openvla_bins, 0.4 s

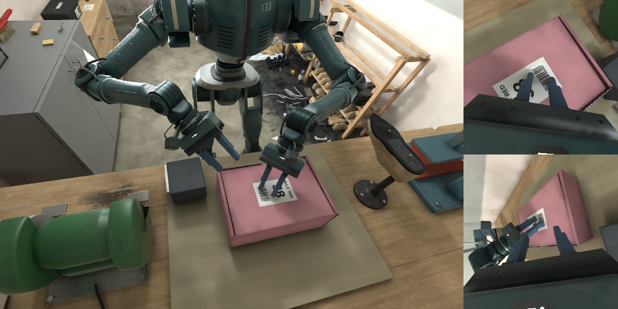R -14 17 533, 65 69 32, -75 50 43, 50. L 105 98 593, -35 88 33, -85 -44 28, 30. Base. Camera 663, 7 -59 -81

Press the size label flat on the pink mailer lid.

128 129 128 128 128 128 117 128 128 128 128 128 128 69 128 128 128
